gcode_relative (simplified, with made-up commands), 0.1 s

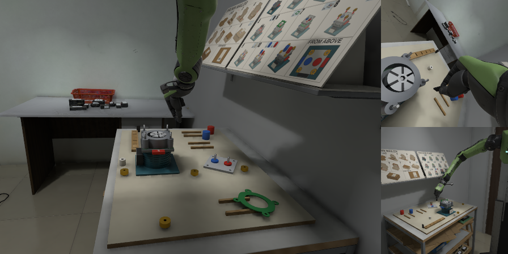R 323 -557 980, 18 -27 -95, 94 32 9, 0, tips 15 40 125, 16 54 125, 6 45 65, -10 42 57. Base. Camera -435 -394 1193, 92 -26 -30, -25 -97 7

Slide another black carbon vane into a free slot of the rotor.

G91 G1 X-7.3 Y7.0 Z2.4 A1.7 B2.4 C2.5 S0.0
